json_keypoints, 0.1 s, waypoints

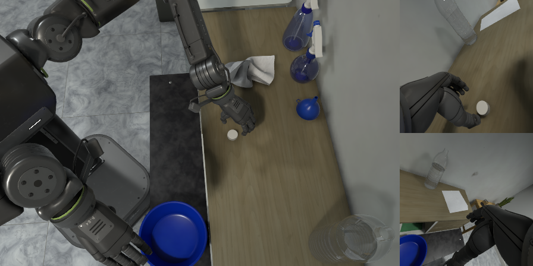R 472 34 626, 0 0 -100, 100 0 0, 81, tips 13 -10 103, 18 89 104, 3 90 105, -11 90 102, -24 88 86. L 431 418 378, 0 0 -100, -98 -17 0, 52, tips 12 -7 105, 18 -72 106, 3 -71 105, -10 -72 102, -23 -73 92. Camera 613 83 1174, -28 29 -91, 75 66 -2
{"right": {"points": [472.5, 34.3, 746.1, 422.0, 34.1, 626.1, 522.6, 34.2, 626.0], "thumb": [12.5, -10.3, 103.3], "index": [17.8, 89.0, 104.3], "middle": [3.3, 89.6, 105.3], "ring": [-10.6, 89.9, 102.2], "little": [-23.7, 87.8, 85.8]}, "left": {"points": [431.7, 417.6, 497.9, 396.1, 411.7, 378.0, 466.5, 424.1, 377.8], "thumb": [12.1, -7.4, 104.9], "index": [17.6, -71.7, 105.6], "middle": [3.4, -71.4, 105.3], "ring": [-10.5, -72.4, 102.2], "little": [-22.8, -73.4, 91.6]}}

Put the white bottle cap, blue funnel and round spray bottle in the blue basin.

{"right": {"points": [472.8, 34.3, 745.7, 422.4, 34.3, 625.7, 523.0, 34.3, 625.7]}, "left": {"points": [431.5, 417.8, 467.9, 399.6, 412.5, 348.0, 462.7, 423.6, 347.8], "thumb": [12.1, -10.4, 104.9], "index": [17.6, -67.7, 105.6], "middle": [3.4, -66.4, 105.3], "ring": [-10.5, -67.4, 102.2], "little": [-22.8, -68.4, 91.6]}}
